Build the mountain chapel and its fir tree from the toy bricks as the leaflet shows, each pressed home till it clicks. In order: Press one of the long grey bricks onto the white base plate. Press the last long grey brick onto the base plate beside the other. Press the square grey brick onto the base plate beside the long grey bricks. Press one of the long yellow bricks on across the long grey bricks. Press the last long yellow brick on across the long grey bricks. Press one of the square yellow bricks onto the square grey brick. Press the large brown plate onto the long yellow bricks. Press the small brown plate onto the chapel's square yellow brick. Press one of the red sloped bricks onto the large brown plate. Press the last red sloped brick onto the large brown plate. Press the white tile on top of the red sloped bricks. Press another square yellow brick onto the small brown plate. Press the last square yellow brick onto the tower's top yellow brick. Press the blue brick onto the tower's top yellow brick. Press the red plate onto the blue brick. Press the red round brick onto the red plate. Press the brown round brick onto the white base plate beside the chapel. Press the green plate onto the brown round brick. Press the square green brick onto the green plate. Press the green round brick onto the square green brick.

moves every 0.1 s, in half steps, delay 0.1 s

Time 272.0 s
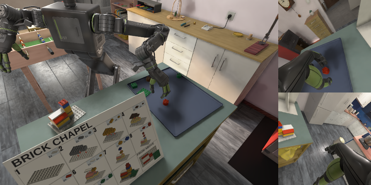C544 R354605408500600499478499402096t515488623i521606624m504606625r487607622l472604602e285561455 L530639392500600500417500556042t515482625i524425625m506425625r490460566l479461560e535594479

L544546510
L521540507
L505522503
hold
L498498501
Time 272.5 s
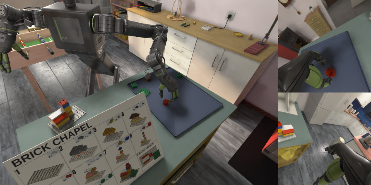C544 R354605408500600499478499402096t515488623i521606624m504606625r487607622l472604602e285561455 L540650394499600500417499555042t515482625i524425625m506425625r490460566l479461560e534596484

hold
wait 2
L496498499
hold
hold
L498496501
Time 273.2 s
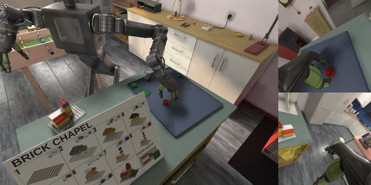C544 R354605408500600499478499402096t515488623i521606624m504606625r487607622l472604602e285561455 L540650394500600500417500555042t515482625i524425625m506425625r490460566l479461560e534596484

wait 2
L499508502
L501520502
L501526502
L499522502t500493500i500505500m500505500
L498514501
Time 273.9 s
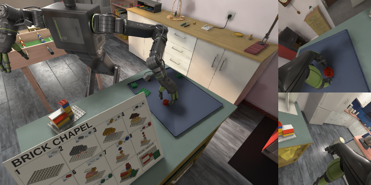C544 R354605408500600499478499402096t515488623i521606624m504606625r487607622l472604602e285561455 L540654394500600500417500555042t515482625i524425625m506425625r490460566l479461560e534596483

Li500505500m500505500
Lt500495500i500505500m500505500
L498498501t500499500i500503500m500502500
Lt501489498i500505499m500505499r500500499l500500499
Lt502477492i499510497m500510496r500500497l501500497
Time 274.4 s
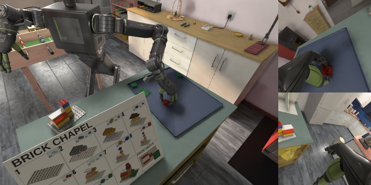C544 R354605408500600499478499402096t515488623i521606624m504606625r487607622l472604602e285561455 L540656394500600500417500555028t515475625i524431626m506432625r490460566l479461560e534596483

Lt503470489i498513496m499513495
Lt502476491i498512496m499511495r500500497
L498492501t501479493i498513497m499512496r500500497l501500497
L499470502t501481494m500511496e497506505
L496446501i499512497m500510497r500500497e498506507
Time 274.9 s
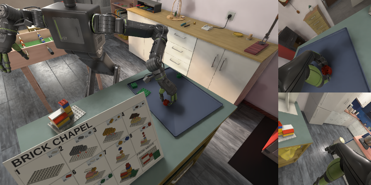C544 R354605408500600499478499402096t515488623i521606624m504606625r487607622l472604602e285561455 L540656394500600500417500555024t516471624i524432625m505433625r490460562l479461557e534596483

L479426498499506498500t501482495i499511497m500509497r500500497l500500498e500498500
L457418493500516500500t501484495i499509497m500508497l500500498e501498498
L433428490500524500500t501486496i499508498m500507498r500499497l500500498
L415446484500532500500t501487496i499507498l500499498
L403462481500536500500
